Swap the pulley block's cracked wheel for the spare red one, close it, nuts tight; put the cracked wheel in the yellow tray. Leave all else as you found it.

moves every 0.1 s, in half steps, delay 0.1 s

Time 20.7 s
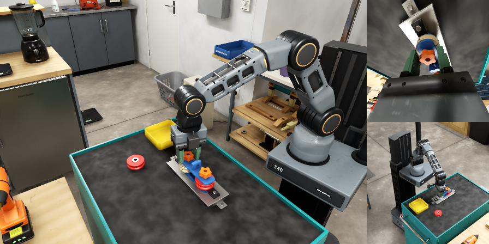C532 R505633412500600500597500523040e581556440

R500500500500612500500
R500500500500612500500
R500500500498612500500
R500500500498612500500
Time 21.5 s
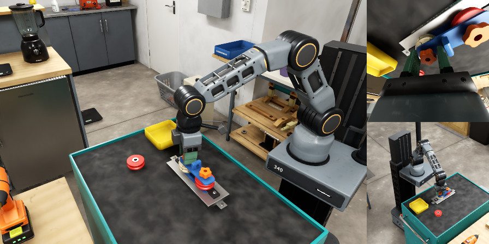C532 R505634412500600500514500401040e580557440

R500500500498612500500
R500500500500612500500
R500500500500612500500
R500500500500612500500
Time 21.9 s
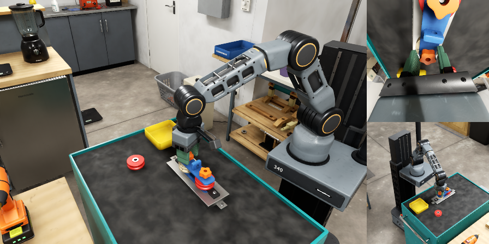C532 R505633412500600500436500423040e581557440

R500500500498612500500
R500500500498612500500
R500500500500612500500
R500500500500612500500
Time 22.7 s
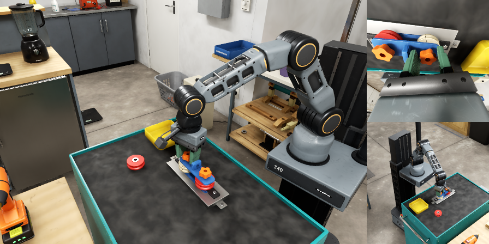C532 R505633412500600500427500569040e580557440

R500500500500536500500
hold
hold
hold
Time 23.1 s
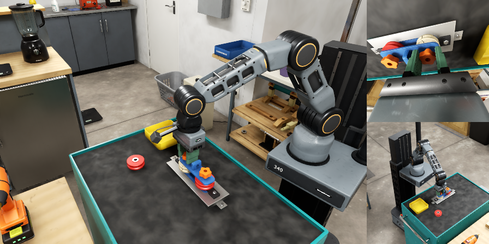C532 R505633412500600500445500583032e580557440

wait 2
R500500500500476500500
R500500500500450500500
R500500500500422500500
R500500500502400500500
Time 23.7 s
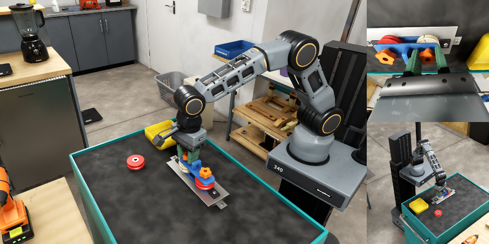C532 R505633412500600500426500567032e580557440

R500500500502390500500
R500500500500388500500
R500500500502388500500
R500500500502388502500
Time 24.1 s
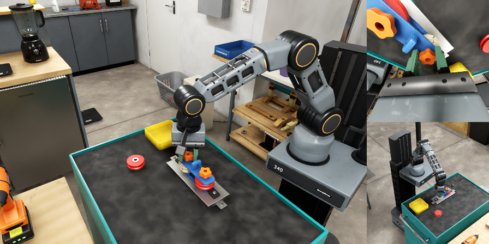C532 R505633412500600500400500493032e580557440

R500500500500388502500
R500500500500388500500
R500500500500388500500
R500500500500386502500
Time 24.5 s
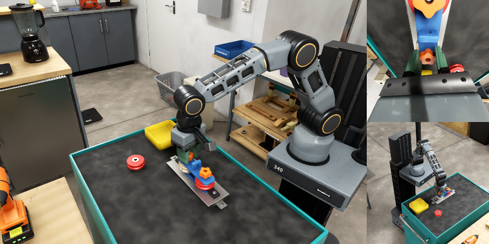C532 R505633412500600500438500421032e580557440

R500500500500386502500
R500500500500388502500
R500500500500388500500
R500500500500388500500
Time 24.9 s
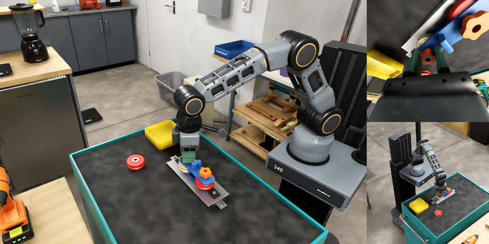C532 R505633412500600500517500401032e580557440

R500500500500388502500
R500500500500388502500
R500500500502388500500
R500500500502388500500
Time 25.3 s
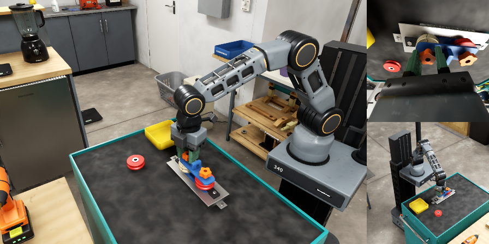C532 R505633412500600500584499446032e580557440

R500500500500388502500
R500500500500388502500
R500500500502386502500
R500500500502386502500
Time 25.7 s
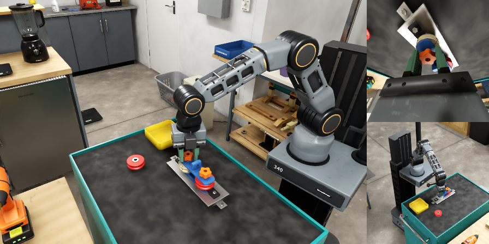C532 R505633412501600500597499526032e580557440

R500500500500388502500
R500500500500388502500
R500500500500388502500
R500500500500392502510
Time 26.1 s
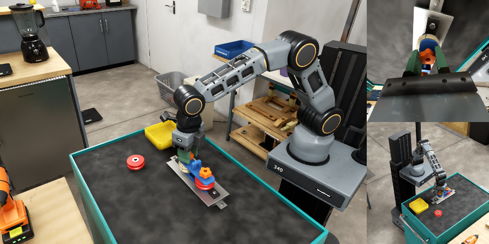C532 R505633412501600500546500589032e580557440

R500500500500410500508
R500500500500436500500
R500500500500466502500
R500500500500488502500
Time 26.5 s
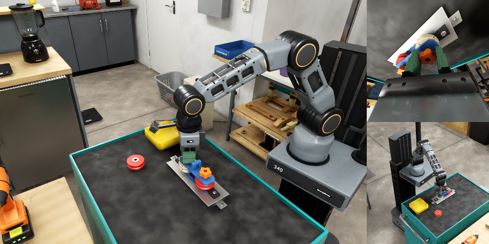C532 R505633412500600500489500599039e580557440

hold
hold
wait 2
R500500500500524500500
R500500500500550500500
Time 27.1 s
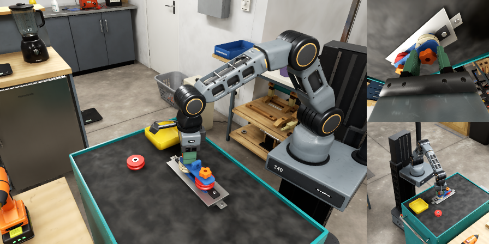C532 R505633412500600500488500599040e581556440

R500500500498578500500
R500500500498600500500
R500500500500610500500
R500500500500612498500
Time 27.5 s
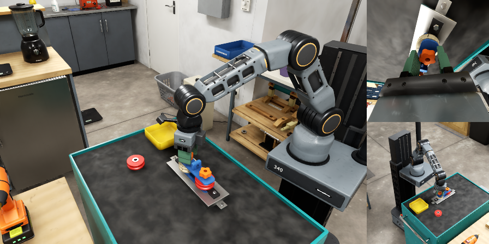C532 R505633412500600500549500587040e581556440

R500500500498612500500
R498500500500612500500
R500498500500612500500
R500500500498612500500
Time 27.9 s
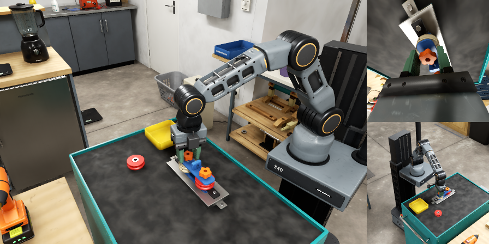C532 R505633412500600500597500523040e581557440

R500500500498612500500
R500500500500612500500
R500500500500612498500
R500500500498612500500
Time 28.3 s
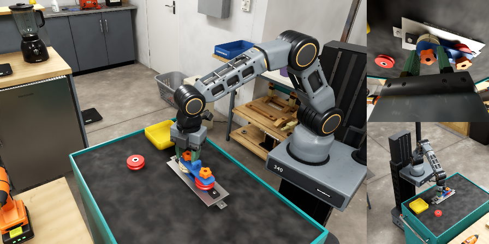C532 R505633412500600500583500444040e581556440

R500500500498612500500
R500500500500612500500
R500500500500612500500
R500500500500612500500
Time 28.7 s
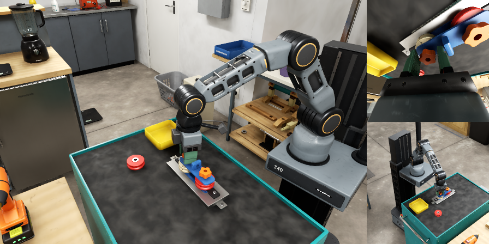C532 R505633412500600500514500401040e581556440

R500500500498612500500
R500500500498612500500
R500500500500612500500
R500498500500612500500
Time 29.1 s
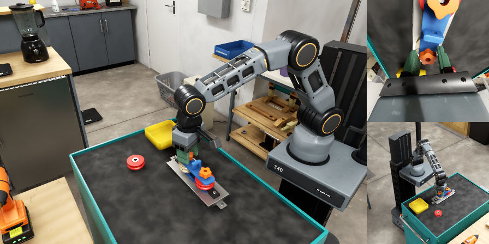C532 R505633412500600500436500423040e581556440

R500500500498612500500
R500500500498614500500
R500500500500614500500
R500500500500612500500
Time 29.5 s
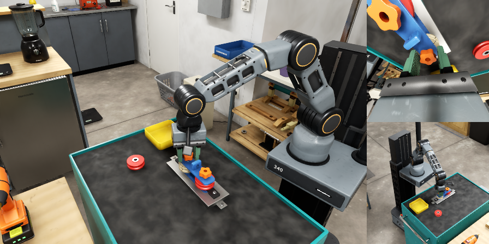C532 R505633412500600500400500496040e581556440

R500500500498612500500
R500500500498608500460
R500500500500588500500
R500500500500564500500
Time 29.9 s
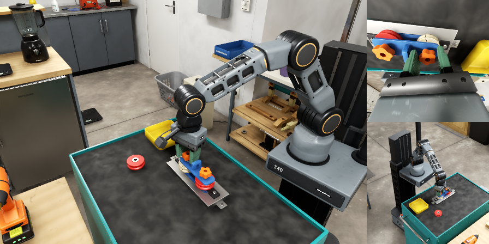C532 R505633412500600500428500569040e581556440

R500500500500534500500
R500500500500512500500
hold
hold
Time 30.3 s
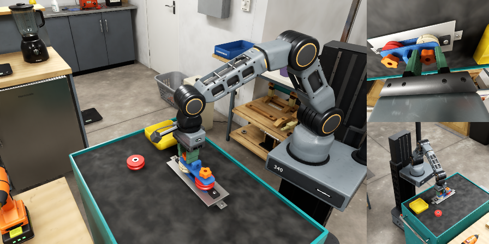C532 R505633412500600500445500583032e581557440

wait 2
R500500500500476500500
R500500500500450500500
R500500500500422500500
R500500500500400500500
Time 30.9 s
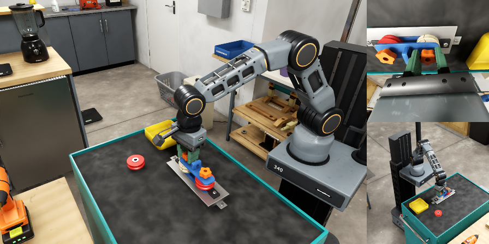C532 R505633412500600500426500567032e581556440

R500500500500390500500
R500500500502388500500
R500500500502388500500
R500500500502388500500
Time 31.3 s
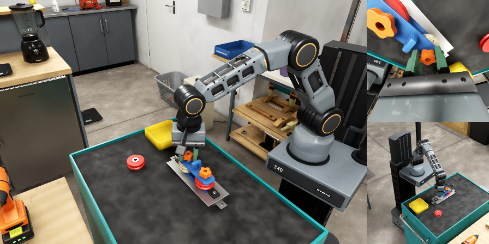C532 R505633412500600500400500493032e581556440

R500500500502388500500
R500500500502388500500
R500500500500386500500
R500500500500386502500
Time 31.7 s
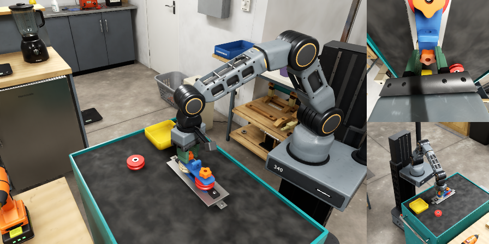C532 R505633412500600500438500421032e580557440

R500500500502388502500
R500500500502388500500
R500500500500388500500
R500500500500388500500
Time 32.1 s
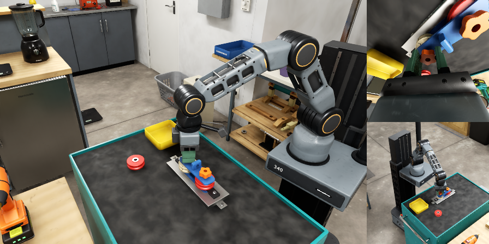C532 R505633412500600500517500401032e580557440

R500500500502388502500
R500500500502388502500
R500500500502388500500
R500500500502386500500
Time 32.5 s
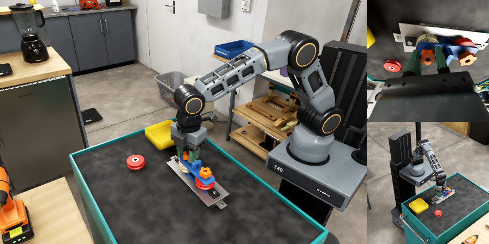C532 R505633412500600500584499446032e581557440

R500500500502386502500
R500500500502388502500
R500500500502388502500
R500500500500388502500
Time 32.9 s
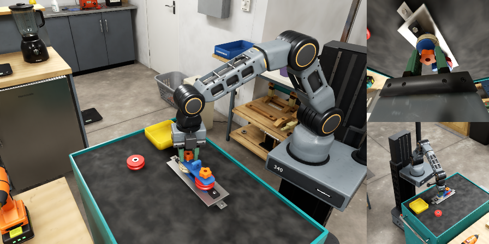C532 R505633412501600500597499526032e580557440

R500500500500388502500
R500500500500388502500
R500500500500388502500
R500500500500392502510
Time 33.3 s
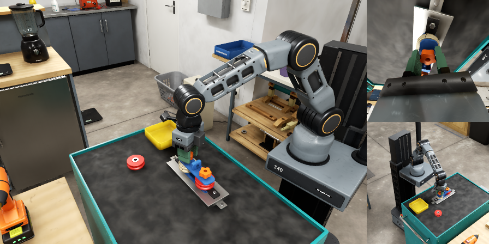C532 R505633412501600500546500589032e580557440

R500500500500410502508
R500500500500434500500
R500500500500464500500
hold
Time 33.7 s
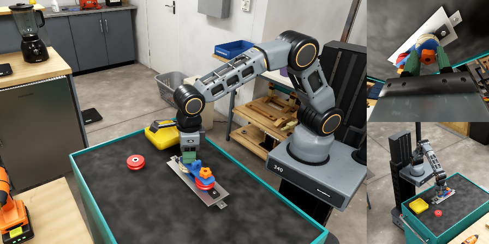C532 R505633412501600500488500599040e580557440

hold
hold
hold
R500498500500520500500
R500498500500544500500
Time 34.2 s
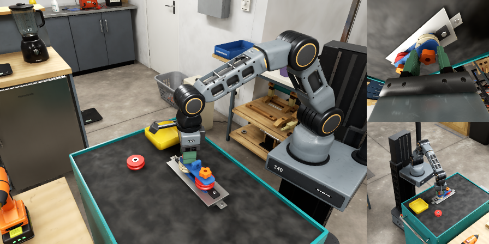C532 R505633412500600500486500599040e580557440

R500500500500570500500
R500500500500590500500
R500500500500598500500
R500500500500598500500
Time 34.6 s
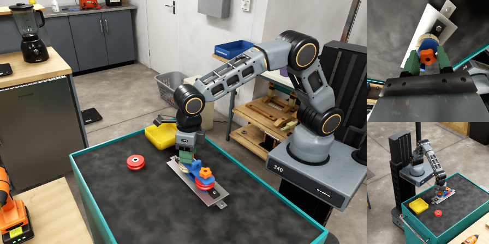C532 R505633412500600500534500594040e580557440

R500500500500598500500
R500500500500600500500
R500500500500600500500
R500500500498598500500
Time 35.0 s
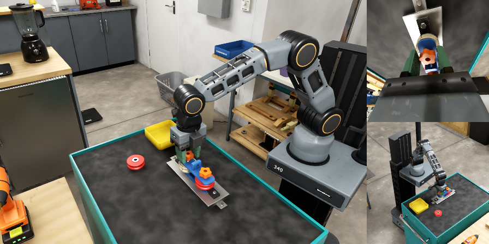C532 R505633412500600500588499547040e580557440

R500500500498598500500
R500500500500600500500
R500500500500600500500
R500500500500600500500
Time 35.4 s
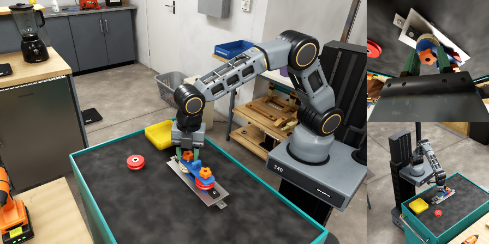C532 R505633412500600500597500476040e581556440

R500500500500600500500
R498500500500596500460
R500500500500578500500
R500500500500556500500
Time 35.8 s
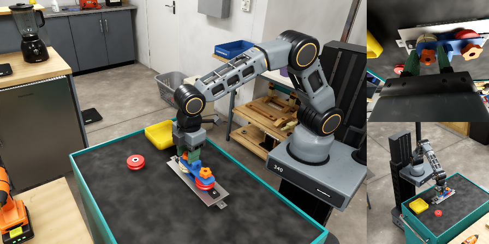C532 R505633412500600500556500417040e581556440

R500500500498530500500
hold
R500500500500502500500
hold
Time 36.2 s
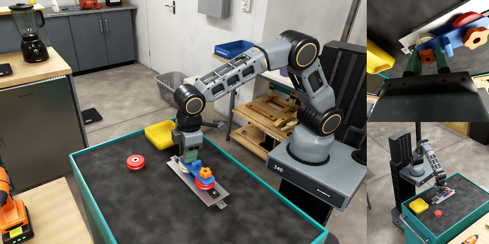C532 R505633412500600500532500405032e581556440

hold
hold
R500500500500478500500
R500500500500452500500
R500500500500426500500
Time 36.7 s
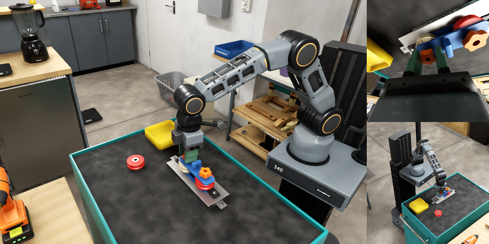C532 R505633412500600500542500409032e581556440

R500500500500408500500
R500498500500398500500
R500498500502396500500
R500498500502396500500
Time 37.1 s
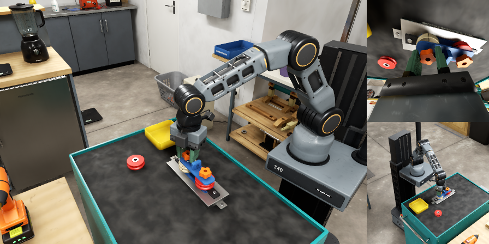C532 R505633412500600500590500456032e581556441

R500498500500396500500
R500498500500394500500
R500496500502394502500
R500496500502396502500
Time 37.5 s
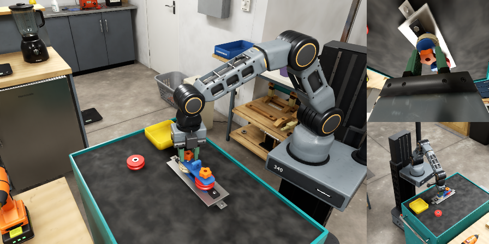C532 R505633412501600500595499532032e580557440

R500496500500396502500
R500496500500396500500
R500496500500400502500
R500494500500416502500
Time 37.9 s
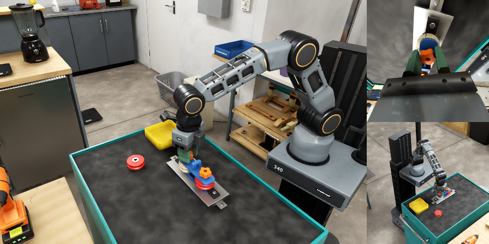C532 R505633412501600500546500589032e580557440

R500494500500440500500
R500500500500468500500
hold
hold
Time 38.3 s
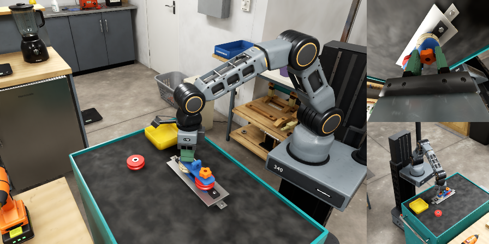C532 R505632412500600500510500599032e581556441

hold
R496488498500508500500
R492476495500520500500
R485480491500546500500
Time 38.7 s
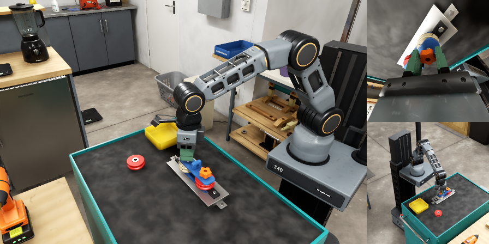C532 R504630411500600500515500599032e581556440

R481492486500572500500
R477500484500590500500
R477504484500598500500
R477508484498602500500
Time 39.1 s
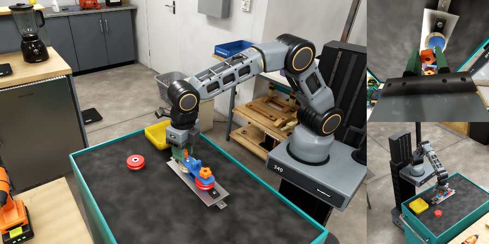C532 R500629409500600500565500576032e578559439

R477510484498602500500
R479510484500602500500
R481512484500602500500
R481514486498604500500
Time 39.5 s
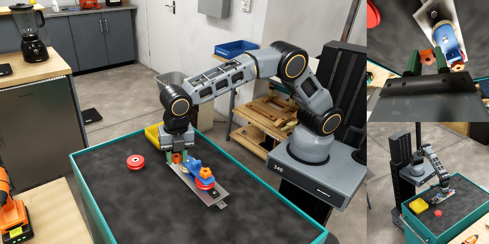C532 R496631405500600500599500511032e573563437

R481516486498604500500
R481516486500602500500
R483518487500602500500
R483520489498604500500
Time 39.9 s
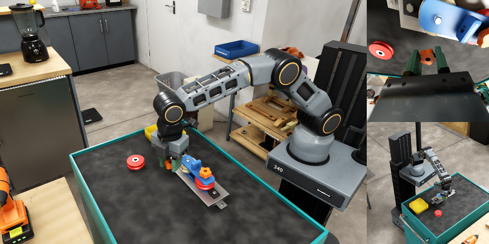C532 R491634402500600500579500439032e569568434

R485522491498604500500
R487524491500602500500
R489524491500600500500
R490526493500590500500
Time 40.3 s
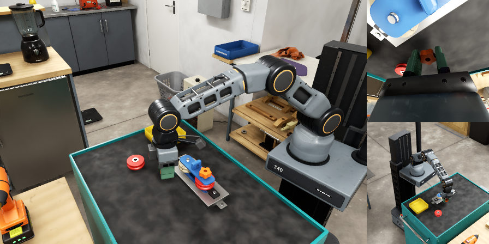C532 R488639400500600500515500401032e566572433

R492530495500574500500
R496532498500544500500
R500530500500516500500
R500518500
